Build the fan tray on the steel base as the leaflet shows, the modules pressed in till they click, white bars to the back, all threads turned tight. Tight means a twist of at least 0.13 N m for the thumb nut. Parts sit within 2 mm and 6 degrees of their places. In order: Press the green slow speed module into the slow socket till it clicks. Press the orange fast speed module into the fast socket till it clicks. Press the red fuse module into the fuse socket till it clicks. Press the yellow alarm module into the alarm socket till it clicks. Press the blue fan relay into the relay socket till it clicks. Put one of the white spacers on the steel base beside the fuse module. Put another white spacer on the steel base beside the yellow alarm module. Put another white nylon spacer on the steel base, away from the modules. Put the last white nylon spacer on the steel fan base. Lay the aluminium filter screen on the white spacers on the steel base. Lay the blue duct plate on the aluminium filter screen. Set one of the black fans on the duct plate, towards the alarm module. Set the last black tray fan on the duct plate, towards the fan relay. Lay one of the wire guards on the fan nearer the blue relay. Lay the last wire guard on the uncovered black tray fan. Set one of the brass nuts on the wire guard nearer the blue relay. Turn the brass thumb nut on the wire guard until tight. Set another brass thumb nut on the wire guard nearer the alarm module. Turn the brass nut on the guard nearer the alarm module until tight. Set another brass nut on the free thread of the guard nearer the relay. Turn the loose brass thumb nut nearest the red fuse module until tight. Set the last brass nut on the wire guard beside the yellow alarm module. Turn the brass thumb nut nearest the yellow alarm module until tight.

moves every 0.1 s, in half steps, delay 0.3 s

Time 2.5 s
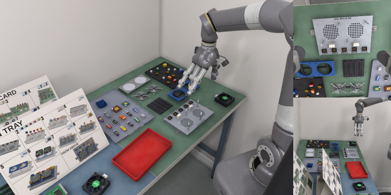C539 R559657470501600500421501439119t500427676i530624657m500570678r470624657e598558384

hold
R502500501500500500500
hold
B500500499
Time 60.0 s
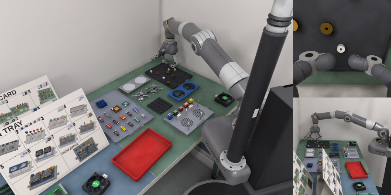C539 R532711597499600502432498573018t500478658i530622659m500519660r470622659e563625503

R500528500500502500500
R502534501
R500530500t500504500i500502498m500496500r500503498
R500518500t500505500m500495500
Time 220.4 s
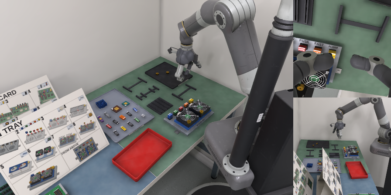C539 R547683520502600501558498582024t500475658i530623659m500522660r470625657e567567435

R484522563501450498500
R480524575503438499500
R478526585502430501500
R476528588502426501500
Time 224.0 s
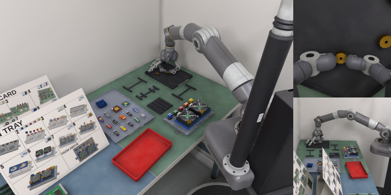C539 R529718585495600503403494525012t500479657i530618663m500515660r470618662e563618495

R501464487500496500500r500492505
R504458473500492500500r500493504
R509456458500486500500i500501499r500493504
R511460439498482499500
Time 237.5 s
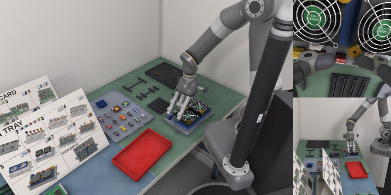C539 R547704485500600500437500422029t500476658i530625657m500528662r470624657e588560435

R514498465m500502501
R525500470m500502501
R516502457
R502502453t500505498
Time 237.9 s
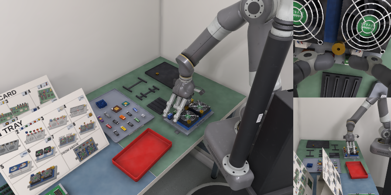C539 R542704480500600500437500422020t500476658i530625657m500519659r470624657e587560433

R516506475t500509497
R532508502t500515495
R519504525t500510497
R496500531t500504500m500496500
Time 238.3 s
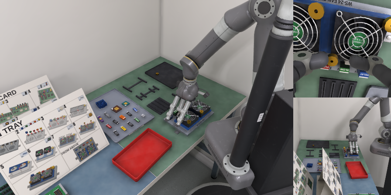C539 R546703473500600501437501422032t500465661i530625657m500521660r470624657e591558428

R482502525m500495500
R482504516t500502501m500495500
R490502506t500498500m500495500
Rt500503498i500499501m500494497r500499501
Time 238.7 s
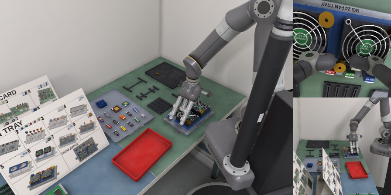C539 R549704475500600500437500422019t500479657i530625657m500521660r470624657e591559430

Rt500511493i500495504m500482489r500494505
R499502502t500519489i500493506m500473481r500493506
Rt500520488i500493506m500471479r500492506
Rt500521488i500492506m500469479r500492506
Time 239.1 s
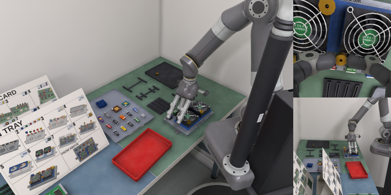C539 R546705478500600500437500422015t500478658i530625657m500516660r470624657e589559432

Ri500492506r500492506
Ri500492506r500492505
Ri500492505m500469478r500492505
Ri500492505r500492505
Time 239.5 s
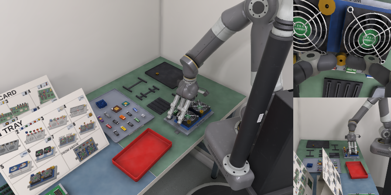C539 R547705478500600500437500422012t500480657i530617664m500515659r470615664e589559432

R499502502500504500500i500493504r500492505
R499502502500528500500i500493504r500492505
R499502502500554500500
R499502502500574500500i500495502r500497501
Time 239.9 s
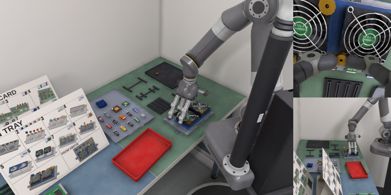C539 R547705478500600500437500422011t500481658i530607671m500515660r470606671e589559432

R499502502500586500500
R499502502500592500500i500497501
R499502502500594500500i500496501r500497501
R499502502500594500500
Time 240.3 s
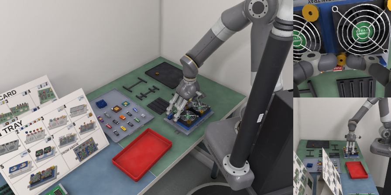C539 R547705478500600500413500450011t500481657i530600674m500515660r470598675e589559432

R499502502500594500500
R501502503500594500500e489500495
R501502503500594500500
R501502503500594500500
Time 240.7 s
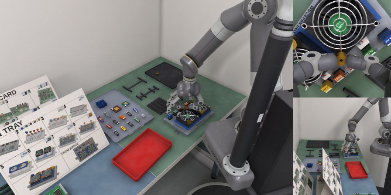C539 R546705479500600500402500519011t500481657i530595676m500515660r470596676e588559431

R501502503500594500500
R502502501500594500500
R502502501500592500500
R502502501500576500500
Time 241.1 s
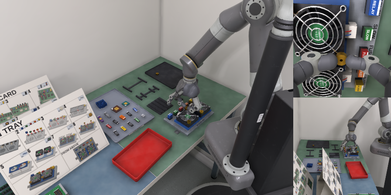C539 R546705479500600500438500578011t500481658i530594676m500515660r470595676e586559430

R502502501500558500500
R502502501500542500500
R502502501500530500500
R502502501500522500500
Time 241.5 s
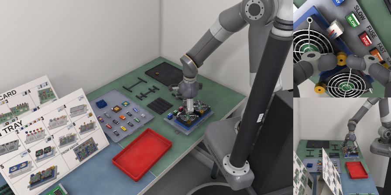C539 R547705479500600500498500600011t500481658i530594676m500515660r470595676e586559429

R500502500500514500500
R500502500500508500500
hold
hold
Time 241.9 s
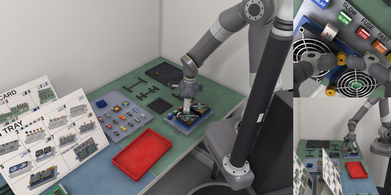C539 R547705479500600500521500598011t500481658i530594676m500515660r470595676e586559429

Rt500511494m500482490
R500500500t500499500m500499500
Rt500498500m500501500
Rt500497500m500503500
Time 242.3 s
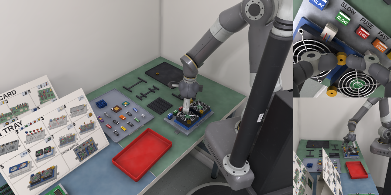C539 R547705479500600500523500597011t500481658i530594676m500515660r470595676e586559429

Rt500496500m500504500
R502496501t500499500i500502499m500501500r500502499
R500474504t500496500i500512494m500504500r500512494
R496452514500502500500t500498500i500516491r500517491
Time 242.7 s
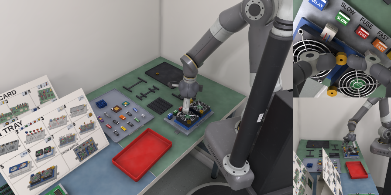C539 R547704479500600500524500597015t500479658i530594676m500517660r470595676e586559429

R485448546500504500500i500521488r500517490
R473458580500506500500i500515491r500516489
R464476605499510497500i500510493r500513490
R460488614501510498500i500508493r500510492
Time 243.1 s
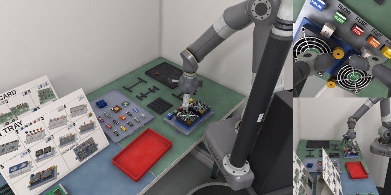C539 R546697481499600500525500597022t500476657i530606670m500521660r470608670e589558427

R461498616502510501500e430534560
R462504615502510501500i500505496
R459510616502510501500
R461514616502510501500
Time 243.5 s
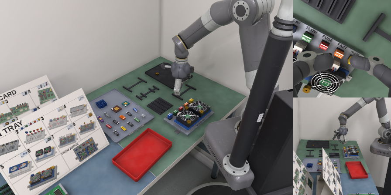C539 R539692502501600500531500595023t500475657i530620661m500522660r470622659e580562436

R461518616504510502500
R461518616504510502500
R462520615504510502500
R463524613504510502500
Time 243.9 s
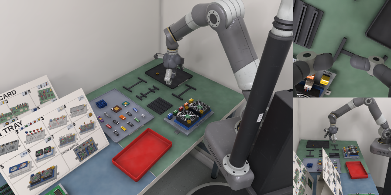C539 R529695531501600500539500592024t500475658i530625657m500522660r470625657e565573452

R463526606504508502500
R466528601504508502500
R468528591502508501500
R473528580502508501500
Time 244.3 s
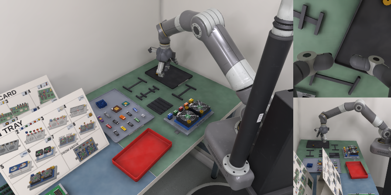C539 R521699556501600501546499589024t500475658i530625657m500522660r470625657e556590469

R477528569504506502500
R482528551504504502500
R488526534
R494514517
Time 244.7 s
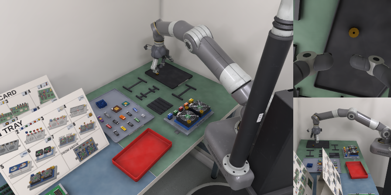C539 R514706576501600501551499586024t500475658i530625657m500522660r470625657e552612485

R499502506
hold
hold
R500516500499502502500
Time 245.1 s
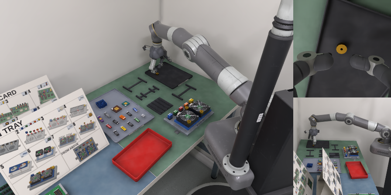C539 R512710582501600501552498585024t500475658i530625657m500522660r470625657e553627492

R500530500
R502534501
R500528500t500504501m500495500
R501518498499500502500t500505501
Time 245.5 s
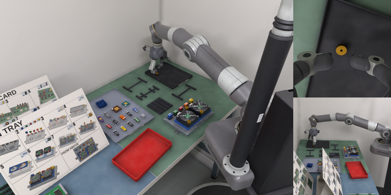C539 R512711582500600502553499585024t500475658i530625657m500522660r470625657e553627492

R500510500t500505500m500495500
Rt500504500m500495500
Rt500504500m500495500
Rt500499499m500499499
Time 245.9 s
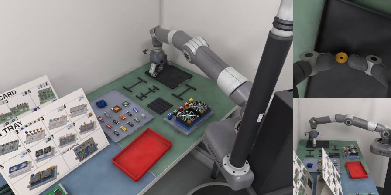C539 R512717582499600501553500585016t500478658i530625657m500518660r470625657e553629493

Rt500500498i500498502m500497497r500499501
Rt500501498i500493506m500495497r500496503
Ri500493506r500494505
Rt500503498i500492506m500495498r500493505
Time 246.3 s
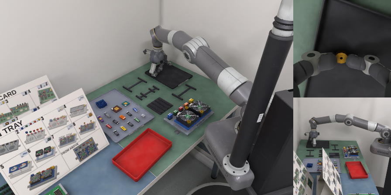C539 R512717582499600501553500585012t500480658i530625657m500516660r470625657e553630493

Rt500504498i500492506m500494497r500492506
R500492500t500505498i500492506m500493497r500492506
R501484498i500492505r500492505
R505474494500498500500i500492505m500492497r500492505
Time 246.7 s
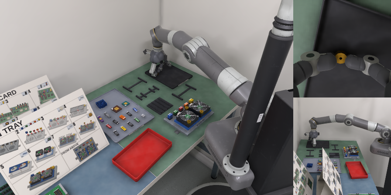C539 R512718582499600501553500585012t500480658i530616664m500515659r470617663e553630493

R511468485500494500500i500492505r500492505
R518464471500490500500i500492505r500492505
R527466453500484500500t500506497i500493504r500492505
R535470439500478500500i500496502r500492504
